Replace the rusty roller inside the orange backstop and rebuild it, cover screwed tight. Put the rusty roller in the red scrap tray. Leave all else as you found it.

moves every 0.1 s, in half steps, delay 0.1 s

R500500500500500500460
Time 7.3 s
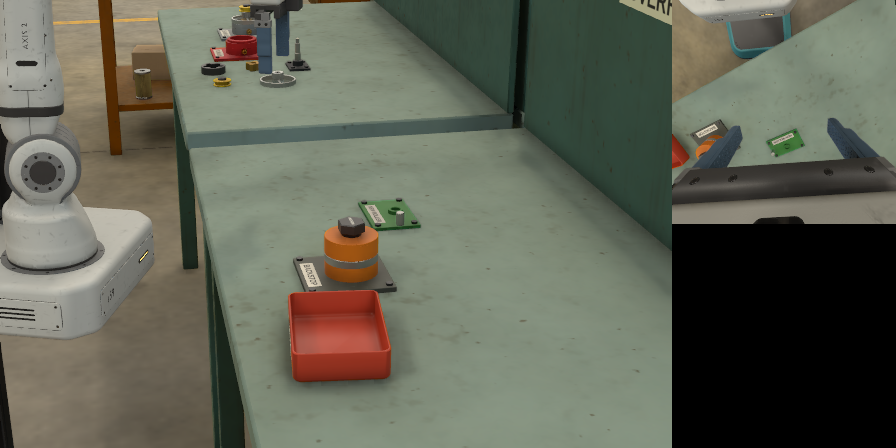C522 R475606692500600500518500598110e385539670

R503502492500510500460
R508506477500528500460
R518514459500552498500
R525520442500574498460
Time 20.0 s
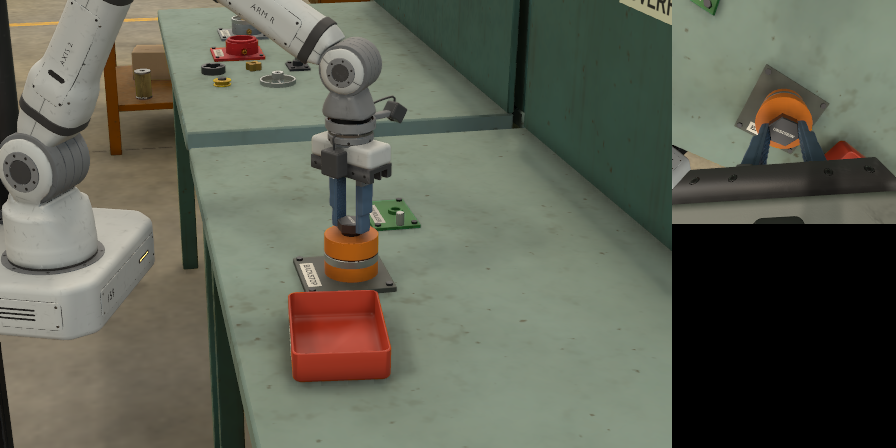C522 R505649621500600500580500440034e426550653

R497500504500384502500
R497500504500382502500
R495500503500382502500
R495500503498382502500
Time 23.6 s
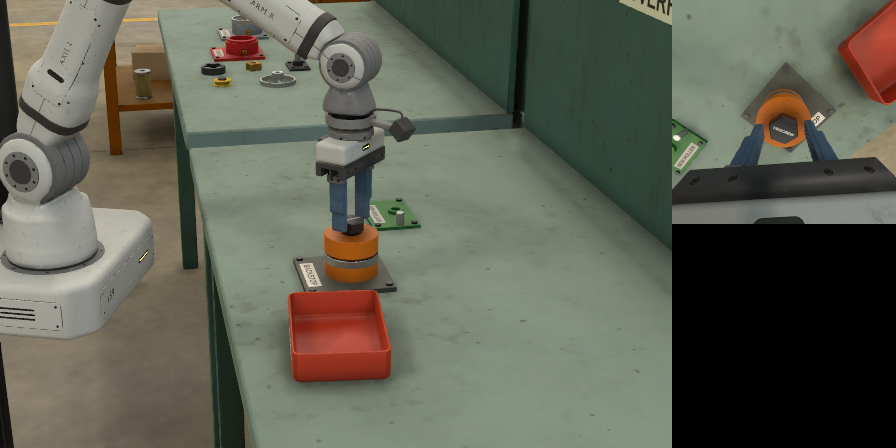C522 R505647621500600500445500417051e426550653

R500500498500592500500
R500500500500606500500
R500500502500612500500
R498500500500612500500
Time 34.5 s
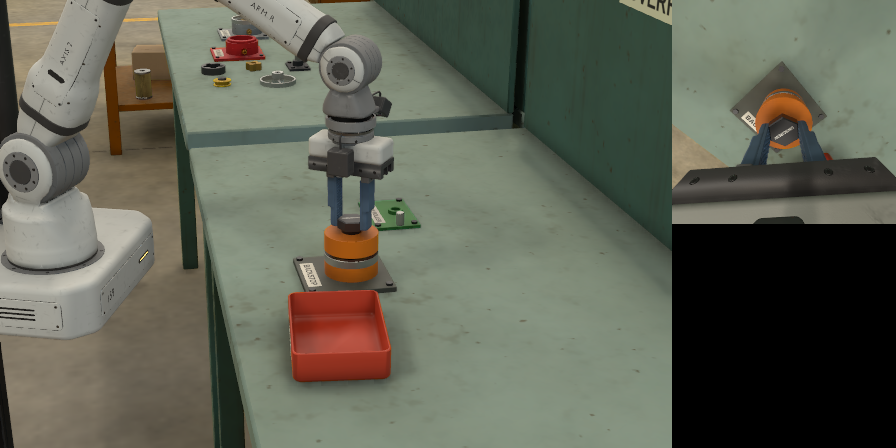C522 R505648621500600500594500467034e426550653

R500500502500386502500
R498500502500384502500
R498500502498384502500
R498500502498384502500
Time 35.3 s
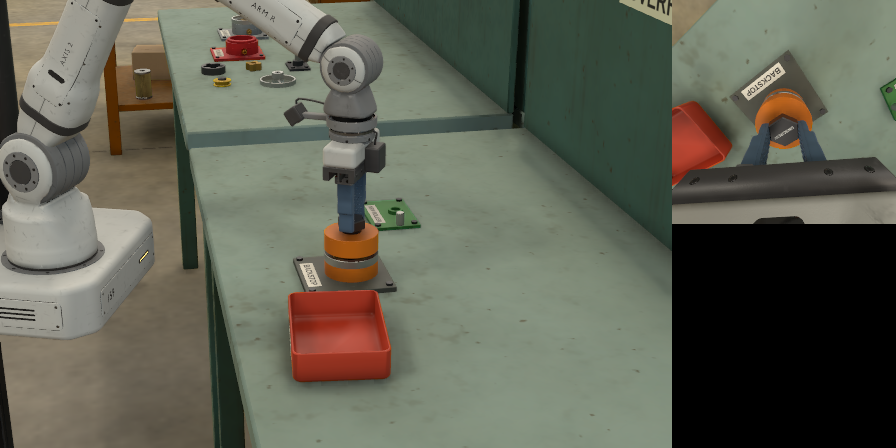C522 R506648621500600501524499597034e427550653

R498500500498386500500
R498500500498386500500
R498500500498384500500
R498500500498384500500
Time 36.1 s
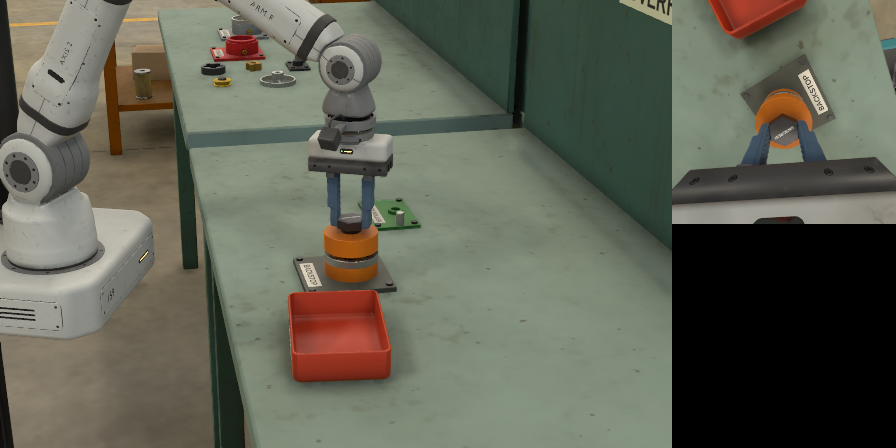C522 R505648621500600500401500514034e426550653

R500494498498386500500
R500494500498388500500
R500494500500394500500
R500496500500408500500
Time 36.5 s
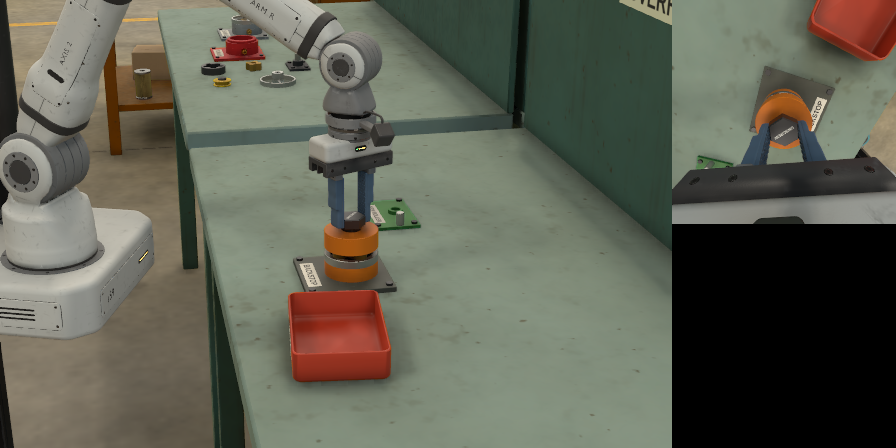C522 R505647621500600500422500437034e426550653

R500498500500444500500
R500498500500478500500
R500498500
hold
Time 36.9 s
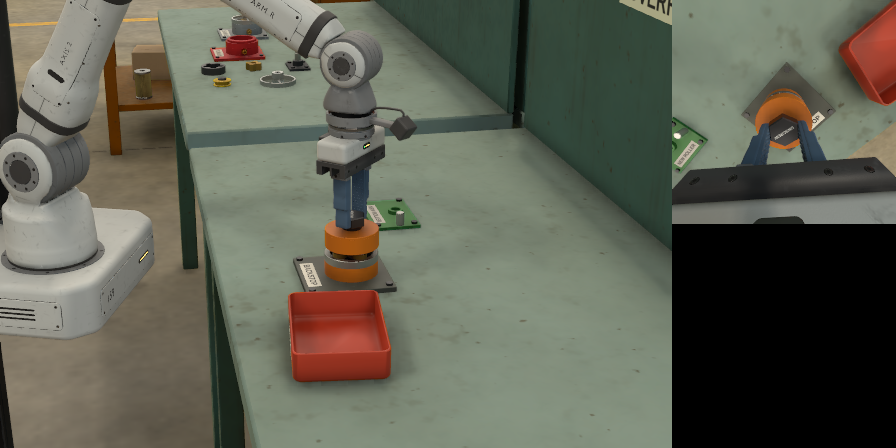C522 R505647621500600500448500414034e426550653

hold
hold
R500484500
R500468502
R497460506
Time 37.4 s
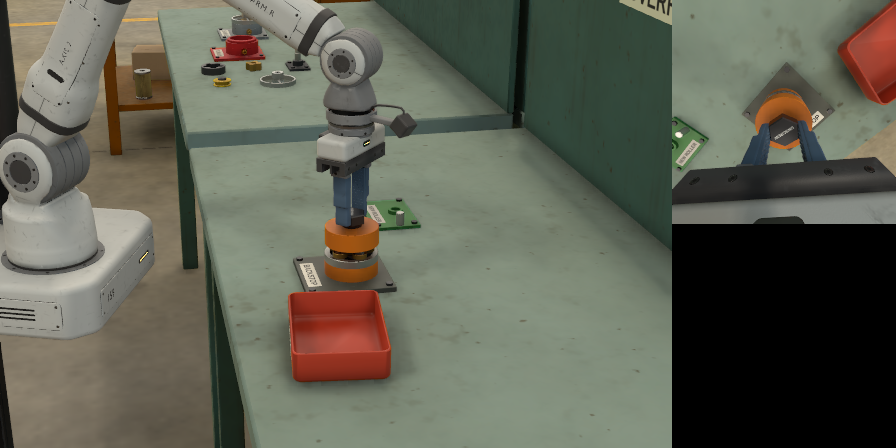C522 R505645621500600500448500415034e426549653

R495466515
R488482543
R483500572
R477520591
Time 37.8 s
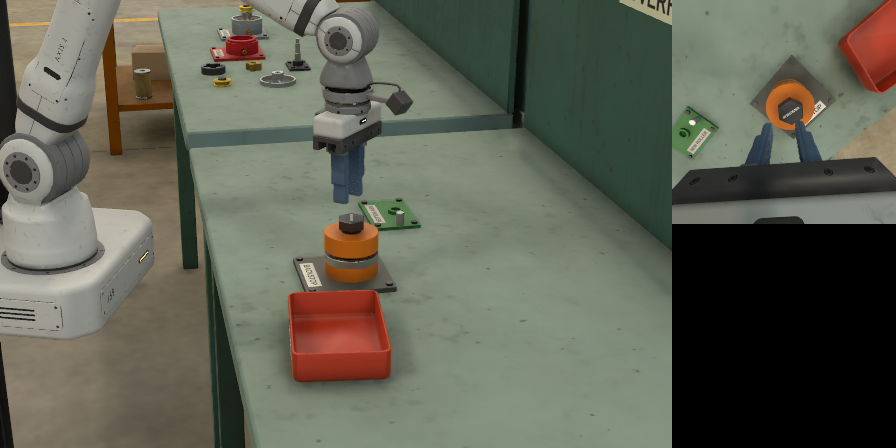C522 R504639627500600500448500415024e422547656

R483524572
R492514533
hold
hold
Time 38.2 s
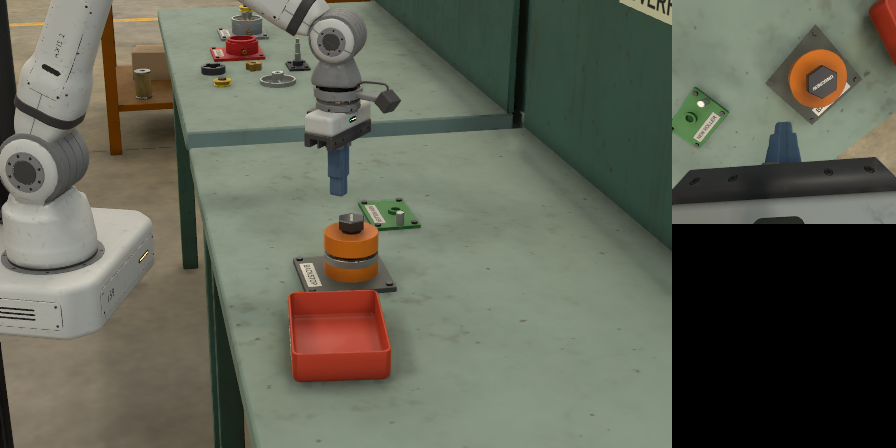C522 R501643639500600500448500415000e418545661

R503496486500524500540
R508494469500552500540
R513492454500574500540
R514492448500586500540
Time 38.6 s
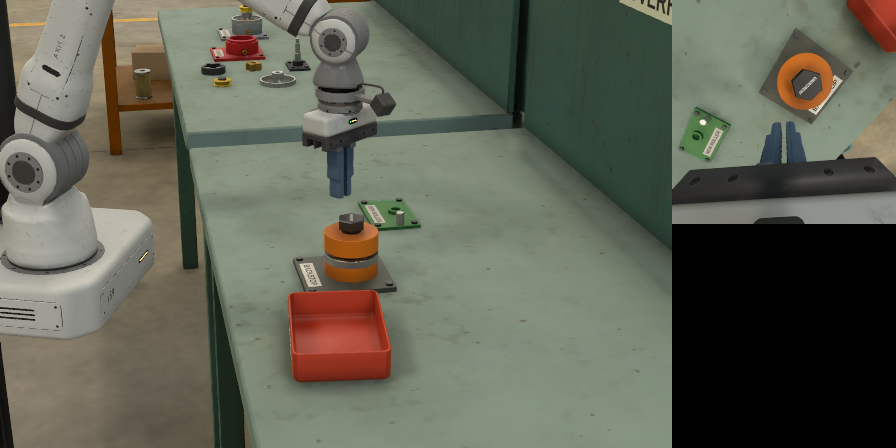C522 R502642634500600500429500430010e419546660

R513496443500592500536
R512500445500590498500
R510506459500572500500
R507508475500548500500
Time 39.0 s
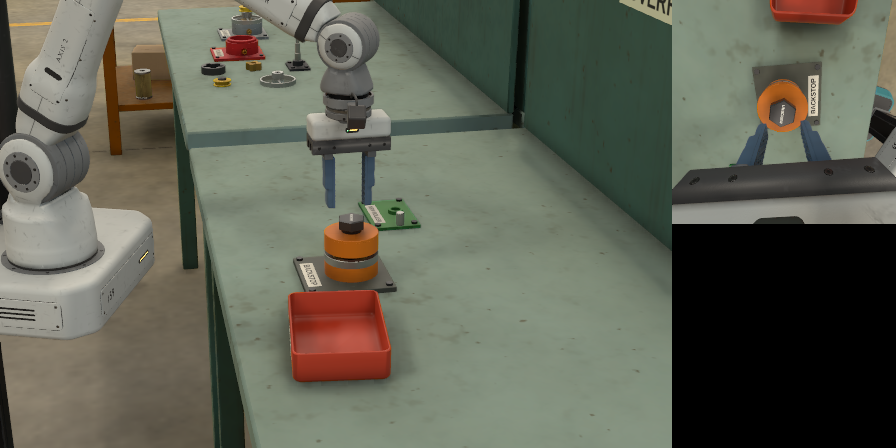C522 R505641623500600500401500486046e423548655

R504508489498524500500
R501502496
R498500500500502500500
hold
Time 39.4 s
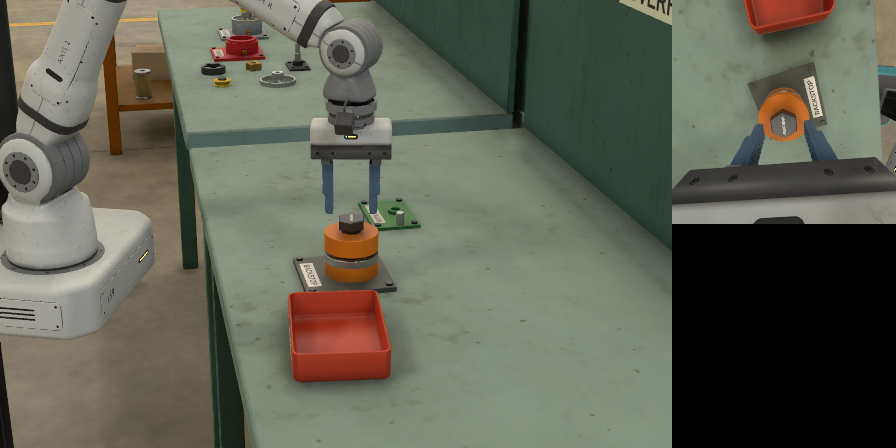C522 R505643621500600500400500502051e425549653

R500502500
R500512502
R500522502
R500526500
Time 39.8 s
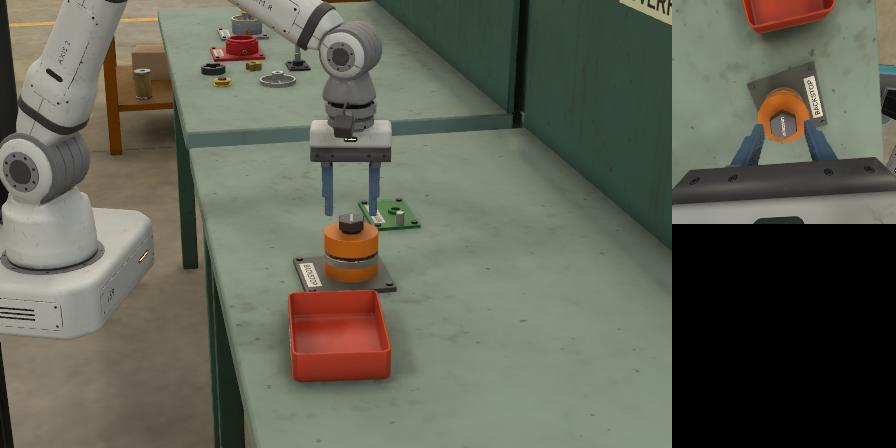C522 R505644621500600500400500503051e425549653

R500522500
hold
R500502500
hold
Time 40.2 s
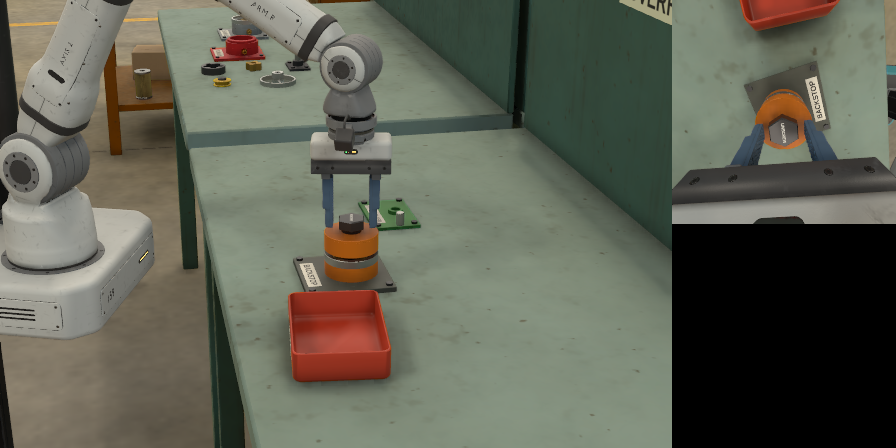C522 R505648621500600500400500503051e426550653

R500500500500500500460
R500500500500500500460
R500500500500500500460
hold
R500500500500500500460
hold
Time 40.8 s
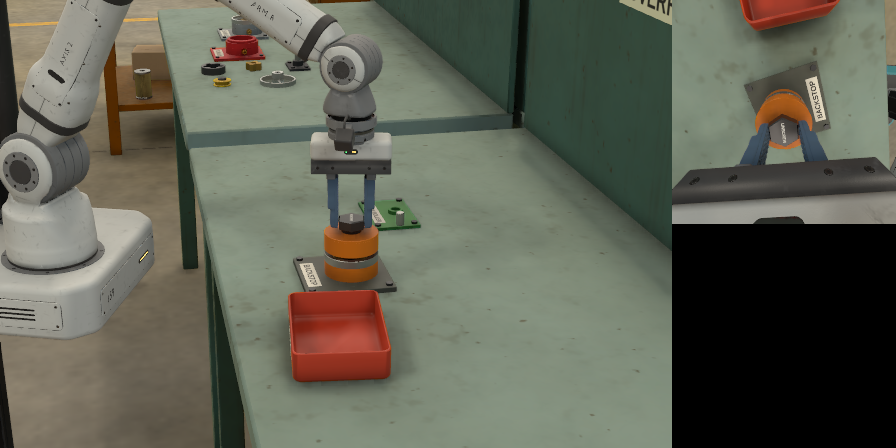C522 R505648621500600500400500503035e427550653

hold
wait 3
R500498500500466500500
R500496500500430500500
R500496500500402500500
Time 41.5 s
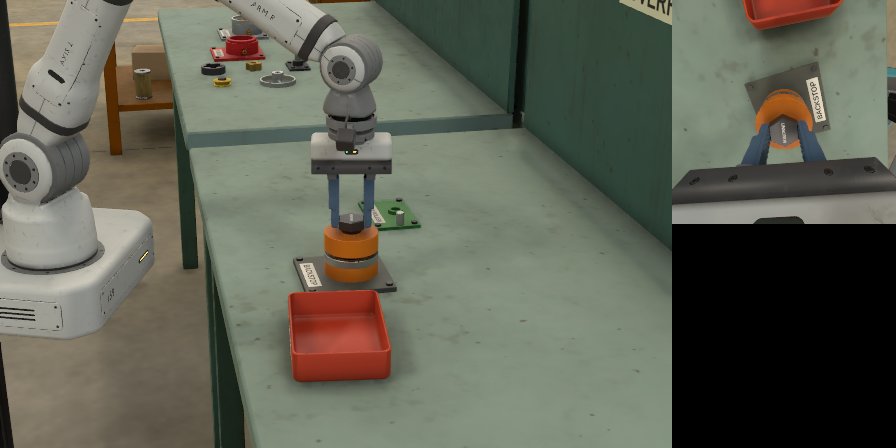C522 R505648621500600500400500496035e426550653

R500494500500386500500
R500492500500388500500
R500492502500402500500
R500494500498438500500
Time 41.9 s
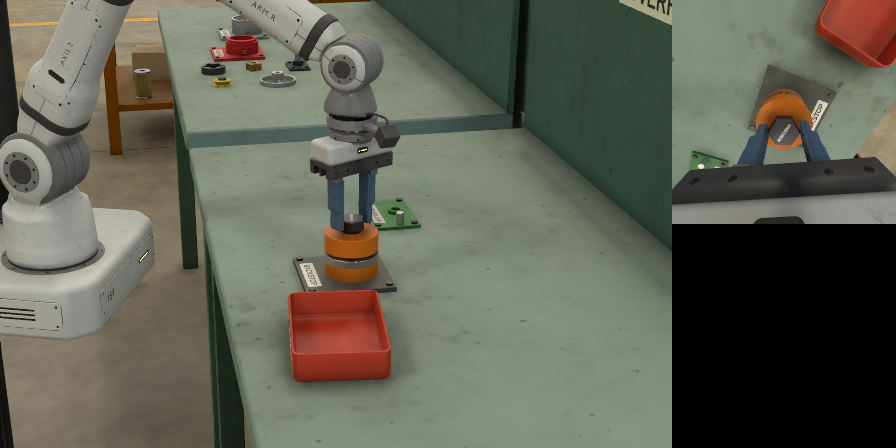C522 R505648621500600501427500432040e426550653

hold
hold
hold
R500498500500522500500
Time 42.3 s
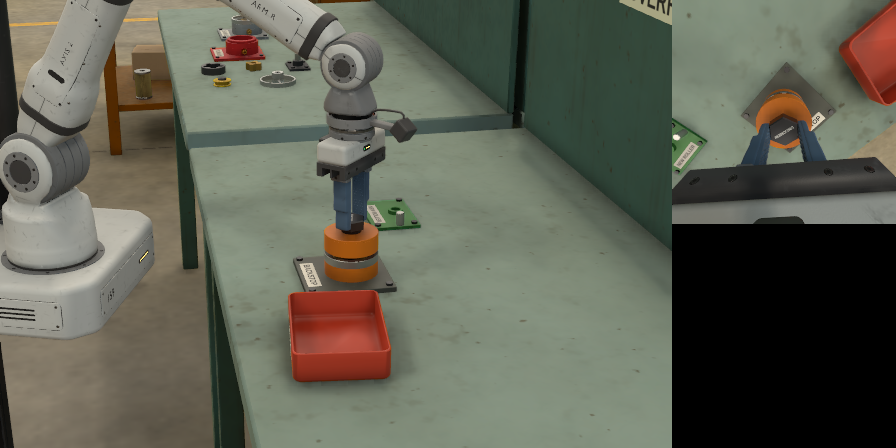C522 R505647621500600500447500415034e426550653

R500500500500548500500
R500502500500578500500
R498502500500600498500
R498500500500612498500
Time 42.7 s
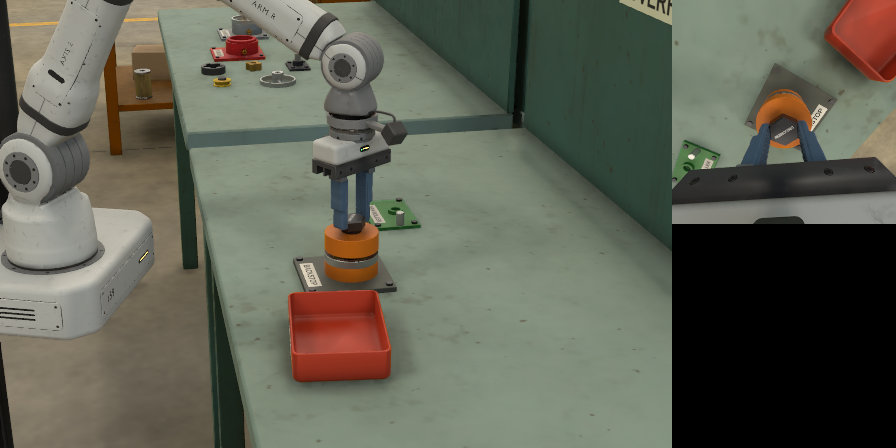C522 R506647621500600500423500436034e427550653

R500500500500614498500
R500500500500614498500
R500500500500614498500
R500500500500614498500
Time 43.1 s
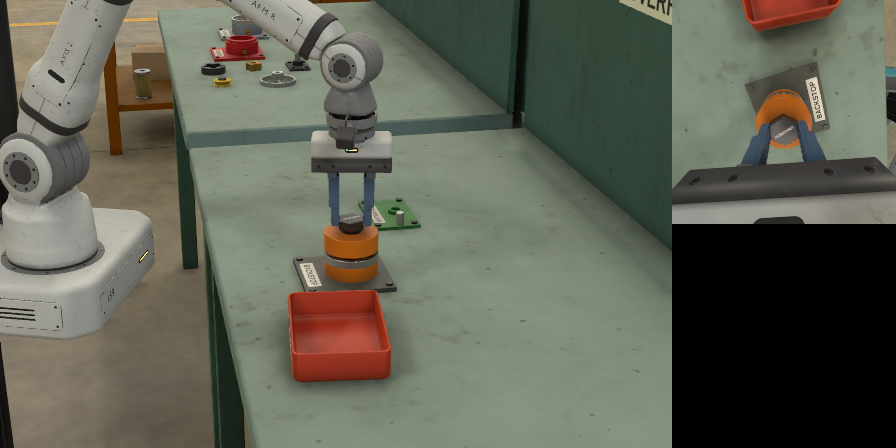C522 R505648621500600500401500512034e426550653

R500500500500610498500
R500500500500594498500
R500500500500572498500
R500500500500542498500
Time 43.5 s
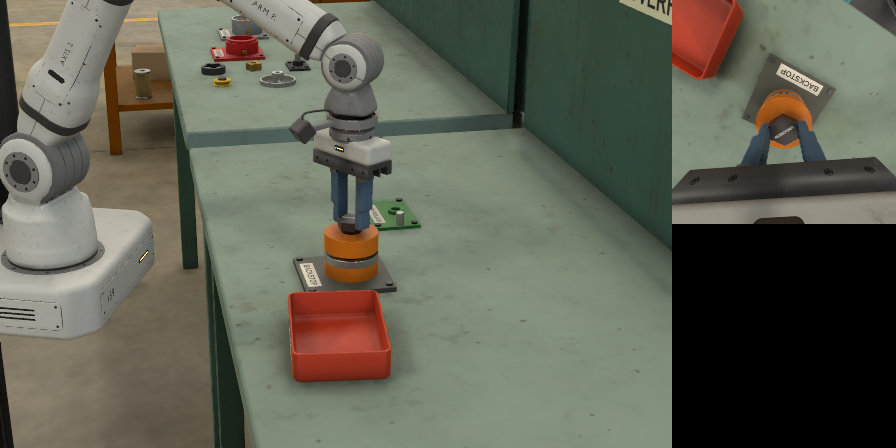C522 R505648621499600500437499578034e427550653

hold
hold
hold
R500500500500500498517
hold
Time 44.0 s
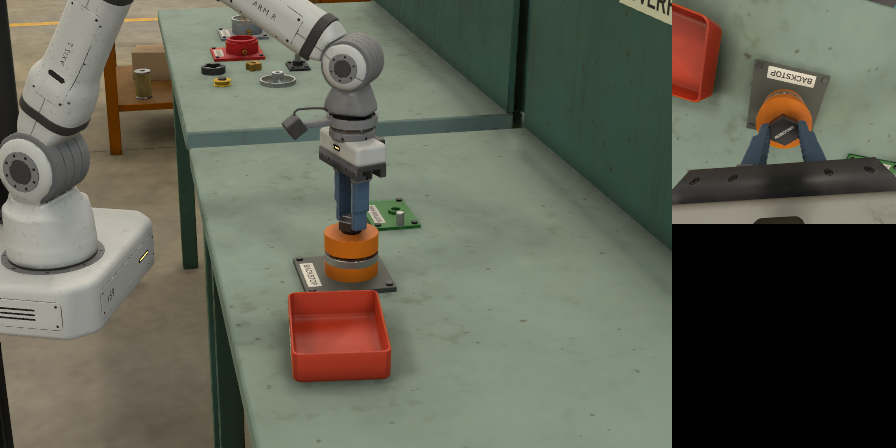C522 R505648621499600500452499588034e427550653

hold
hold
hold
hold
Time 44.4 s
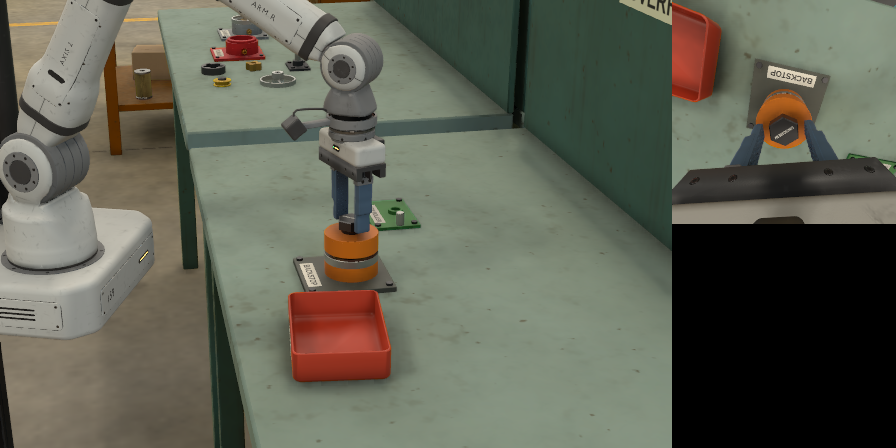C522 R505648621500600500452500588051e426550653

R500500500500516500500
R500500500500546500500
R500502500500574500500
R500502500500592500500
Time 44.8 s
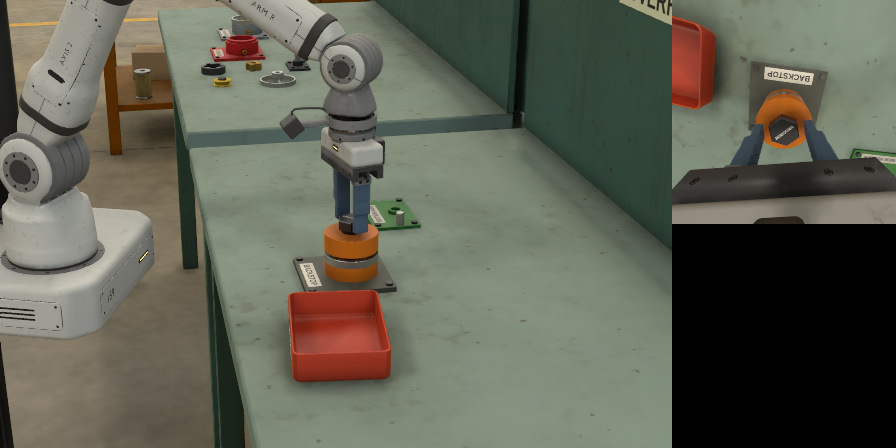C522 R505648621500600500466500594051e426550653

R500502500500596500500
R500500500500592500500
R500500500500574500460
R500500500500548500460
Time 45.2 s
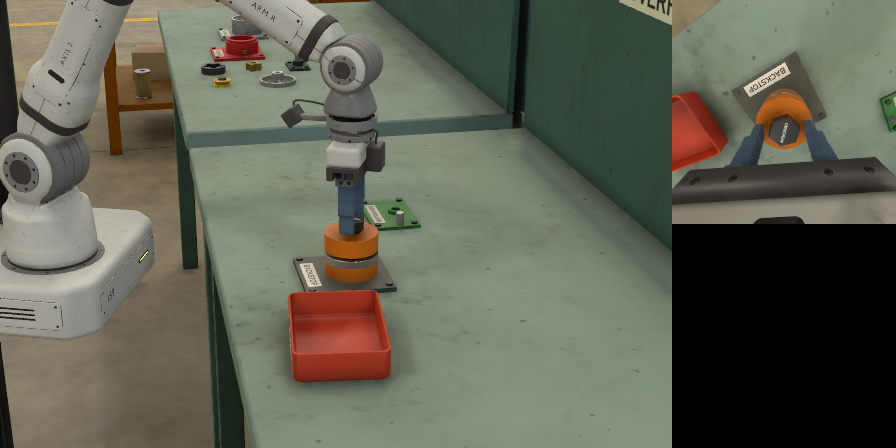C522 R505648621500600500531500595051e427550653

R500500500500524500460
R500500500500510500460
R498500500500502500465
hold
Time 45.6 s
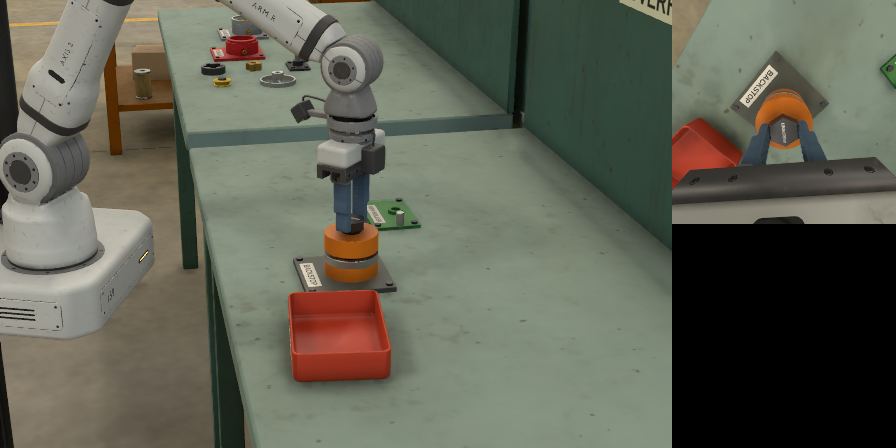C522 R506648621500600500552500585035e427550653

hold
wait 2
R500500500500464500500
R500500500500428500500
R498500500500404500500
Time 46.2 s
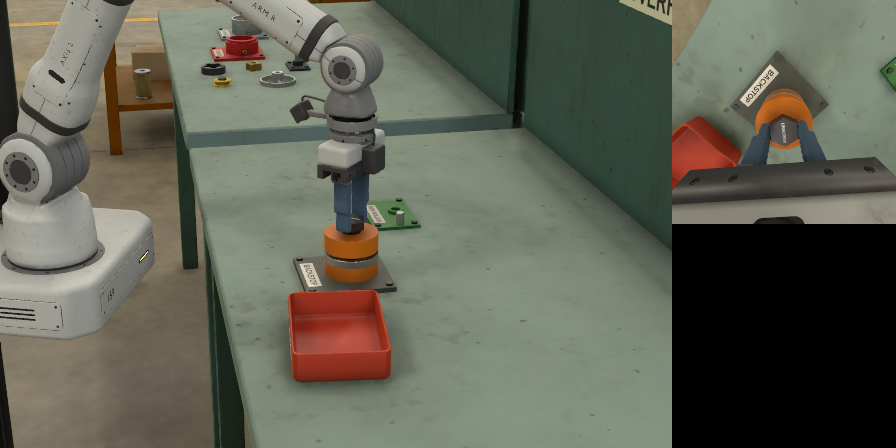C522 R506648621500600500545500590034e427550653

R498500500500392500500
R498500500500386500500
R498500500500386500500
R498498500500386500500
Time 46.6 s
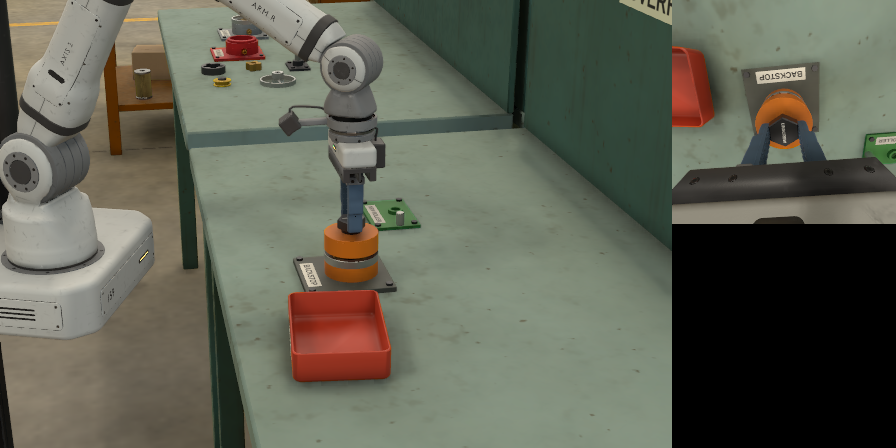C522 R506648621500600500471500596034e427550653

R498498500500386500500
R498496500500386500500
R498496500498386500500
R500494500498386500500
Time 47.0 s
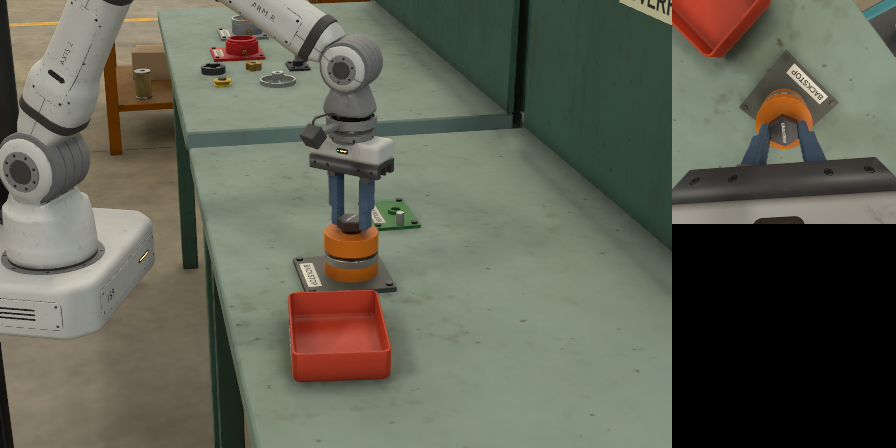C522 R505648621500600501410500544034e426550653

R500494500500386500500
R500496500500386502500
R500496500500386500500
R500496500500394500500
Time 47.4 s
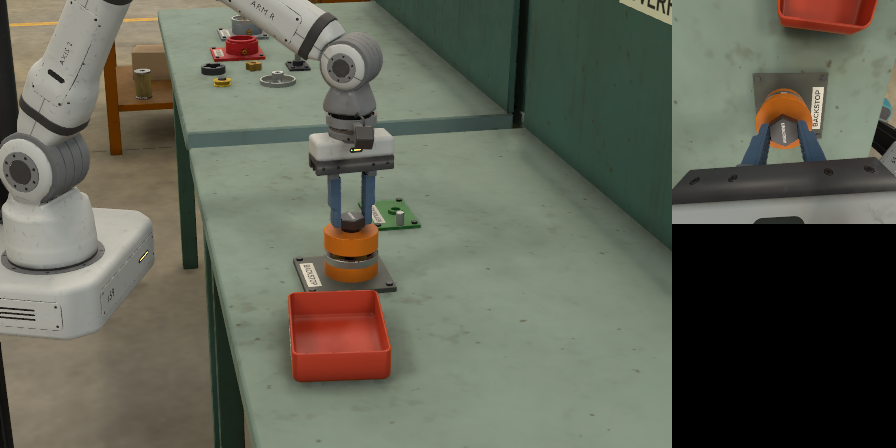C522 R505647621500600500407500463034e426550653

R500496500500408500500
R500498500500444500500
R500498500500478500500
hold
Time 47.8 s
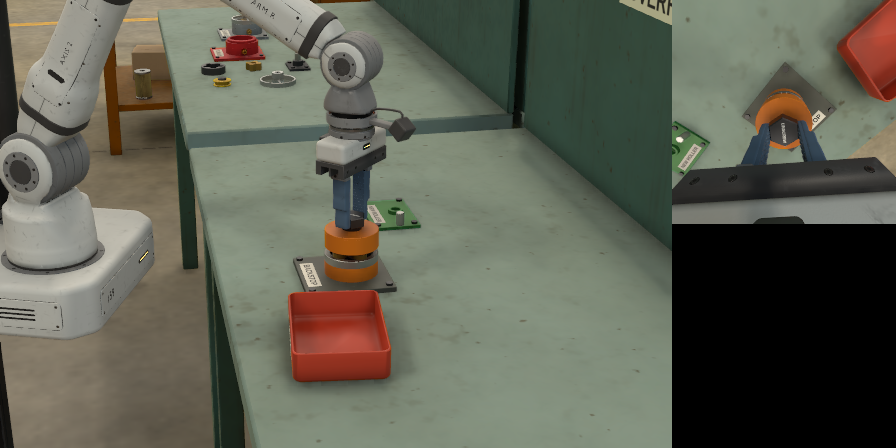C522 R505647621500600500446500416034e426550653

hold
R500484500
R498468502
R497458506
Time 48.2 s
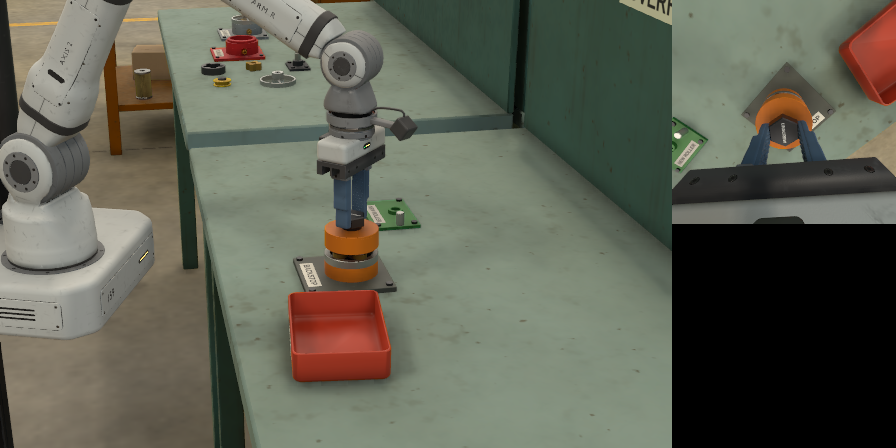C522 R506646621500600500448500415034e426550653

R495462513
R490480541
R483500572
R477520593
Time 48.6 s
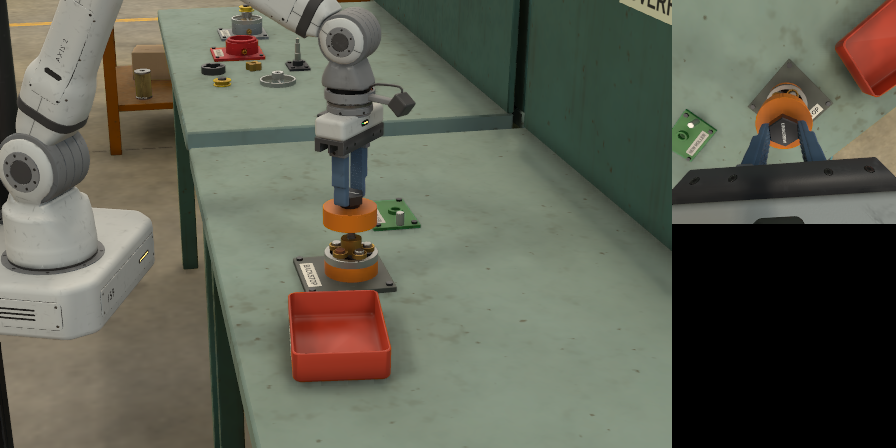C522 R504639625500600500448500415034e422547656

R476534597
R477550589
R482562576
R488564553
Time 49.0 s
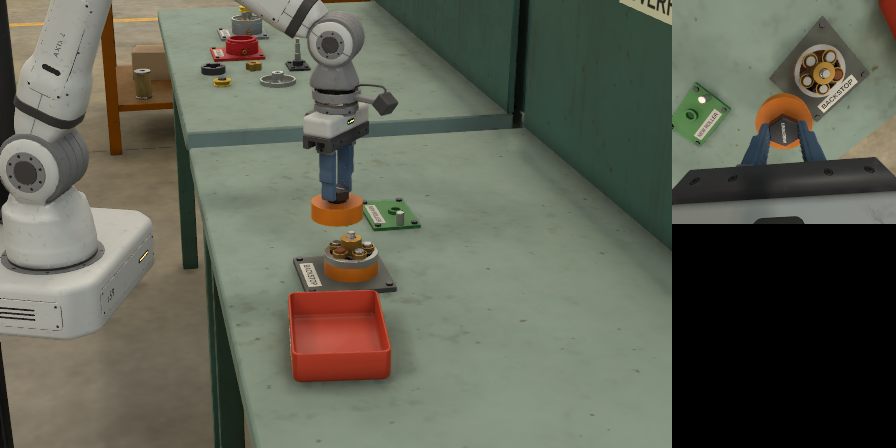C522 R500646644500600500448500415034e418545662

R493558529
R496542511
R497526504
R500512500
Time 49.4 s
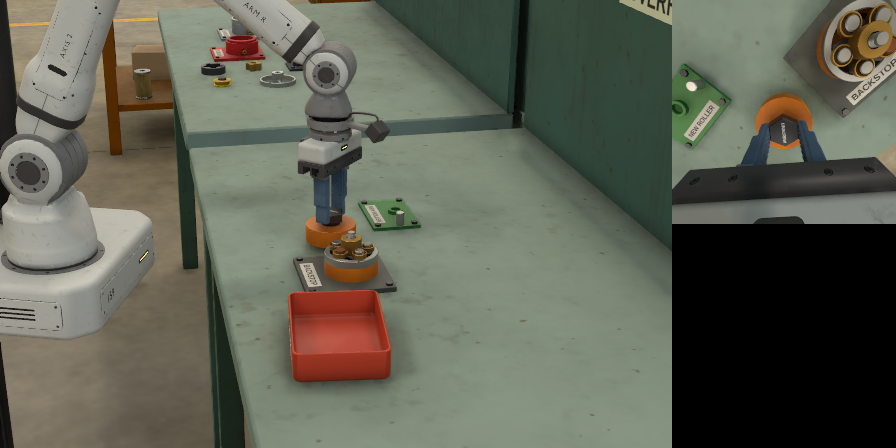C522 R498658652500600500448500415034e422546664

hold
R500502500
hold
R500504500498500500517
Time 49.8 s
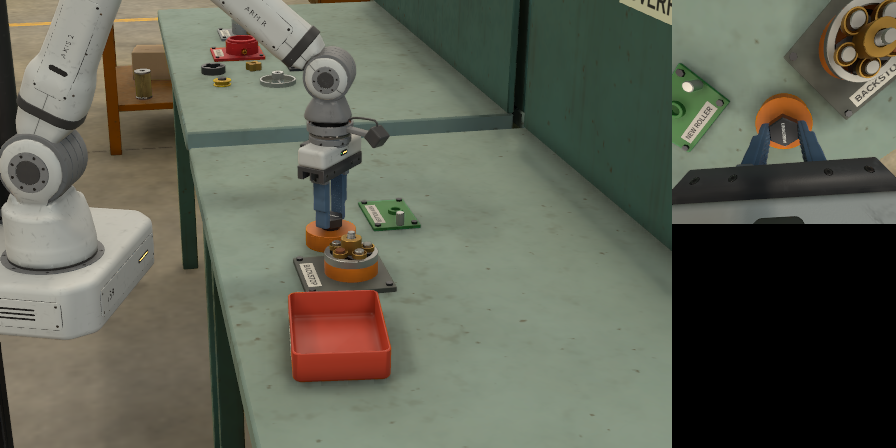C522 R498659652500600500448500415034e422547664

hold
R500504500500500500500
hold
hold
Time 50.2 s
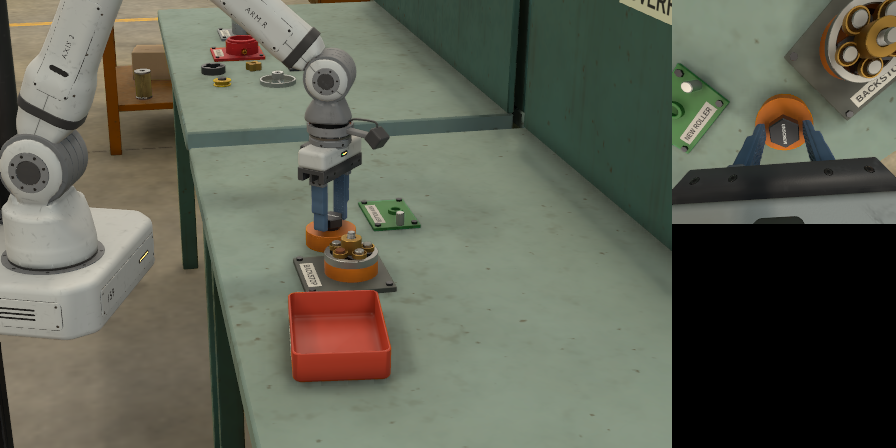C522 R498660652500600500448500415051e422547664

hold
R500496500
R500484500
R500472498500502500500
R502462490500512500500
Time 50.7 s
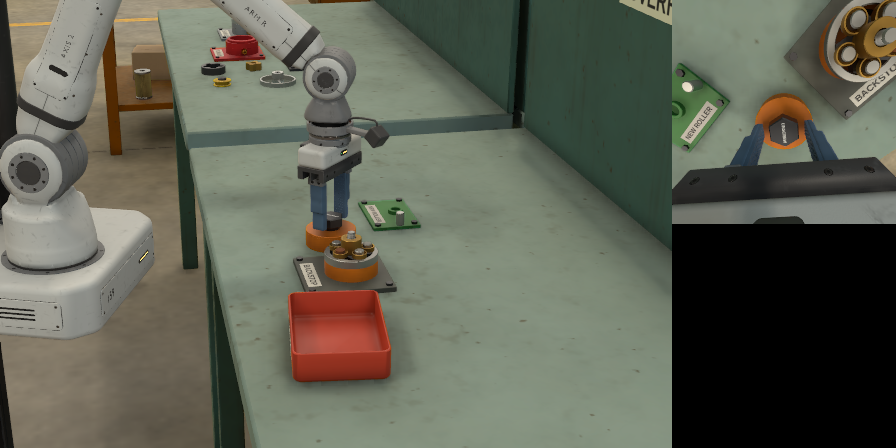C522 R498659652500600500448500415051e422546664

R507460475500526500493
R514460446500546500500
R519466418500564500500
R524474405500574500500
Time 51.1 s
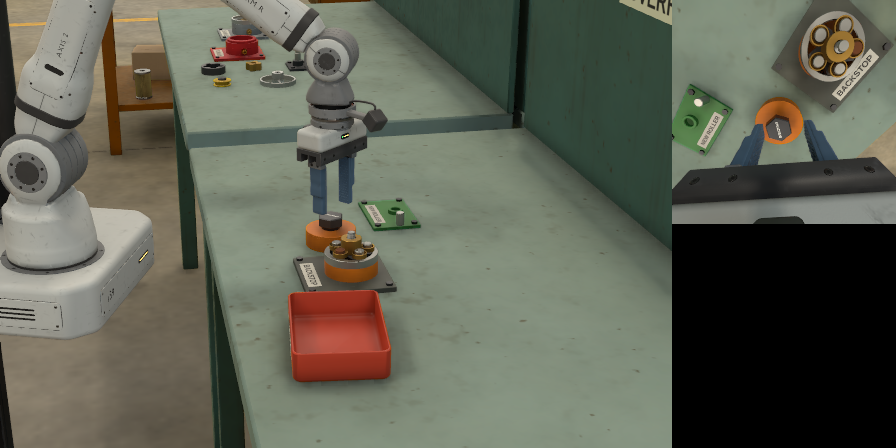C522 R499651646500600500433500426047e419546663

R524482403500576500500
R520494414500566500500
R517506430498554500500
R510524459498536500500
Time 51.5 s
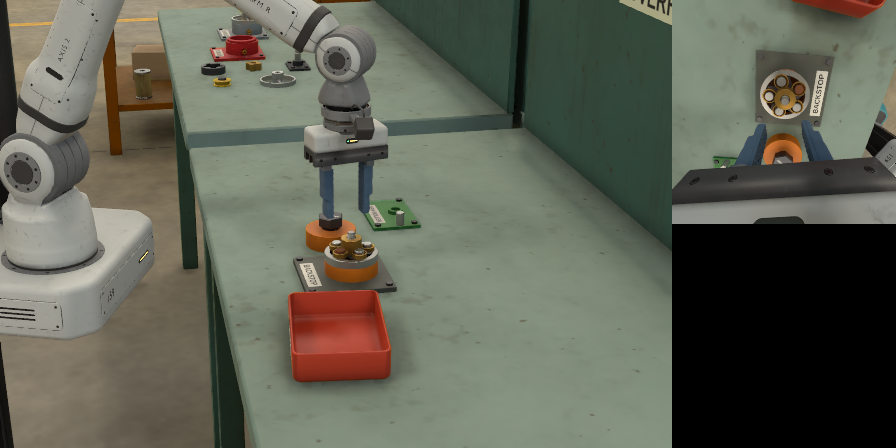C522 R504647627500600501405500469044e424548655

R505536483498518500500
R501534496500506500500
R500526500
R500514500
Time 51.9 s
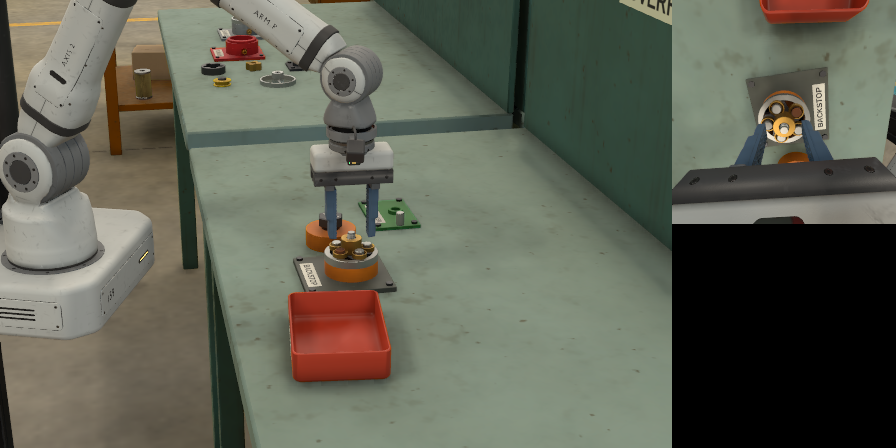C522 R505653621500600500401500486044e428551652

R500504500
hold
hold
R500498500500500500460
R500498500500500500460
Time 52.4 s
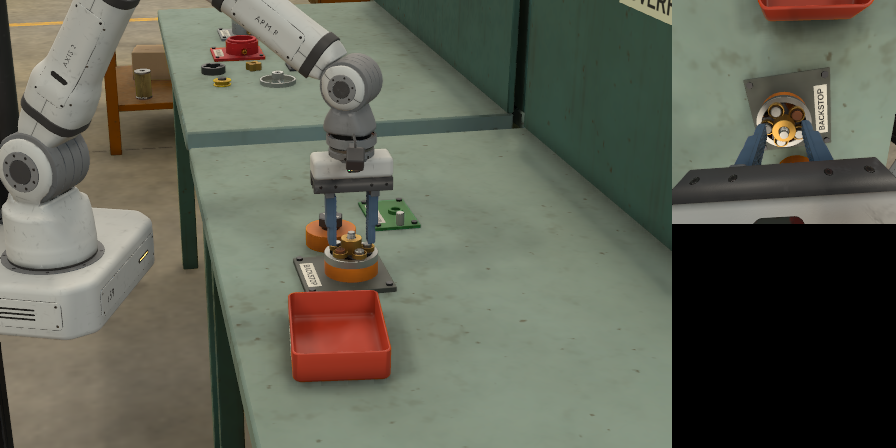C522 R505655621500600500401500486044e429551652

R500500500500500500460
R500500500500500500466
hold
hold
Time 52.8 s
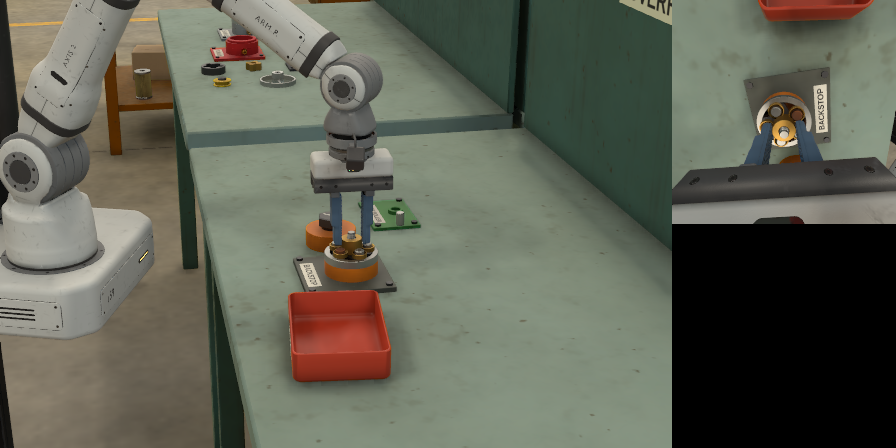C522 R505654621500600500401500486029e429551652

R500492500
R500476500
R500460500
R500450500
R513458505
